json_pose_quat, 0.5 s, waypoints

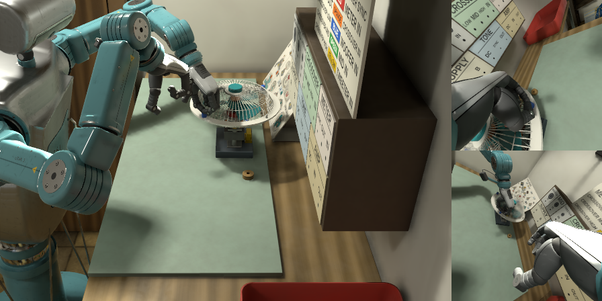R 468 -164 1145, 0 0 -100, 71 71 0, 40, tips 15 9 115, 15 84 117, 6 44 74. L 528 120 969, 0 0 -100, -76 64 0, 0, tips 17 -40 106, 19 -50 107, 6 -43 71. Base. Camera 572 -1144 1671, 1 84 -54, 100 -1 1
{"right": {"position": [0.468, -0.164, 1.145], "rotation": [0.002, 0.384, 0.923, 0.001], "gripper": 0.040, "thumb": [0.015, 0.009, 0.115], "index": [0.015, 0.084, 0.117], "middle": [0.006, 0.044, 0.074]}, "left": {"position": [0.528, 0.120, 0.969], "rotation": [0.001, -0.422, 0.907, -0.001], "gripper": 0.000, "thumb": [0.017, -0.040, 0.106], "index": [0.019, -0.050, 0.107], "middle": [0.006, -0.043, 0.071]}, "base": [0.000, 0.000, 0.000]}

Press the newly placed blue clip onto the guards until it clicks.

{"right": {"gripper": 0.039, "middle": [0.006, 0.043, 0.075]}, "left": {"position": [0.528, 0.121, 0.950], "rotation": [-0.001, -0.421, 0.907, 0.002], "thumb": [0.022, -0.065, 0.087], "index": [0.025, -0.029, 0.089], "middle": [0.006, -0.043, 0.065]}, "base": [0.000, 0.000, 0.001]}
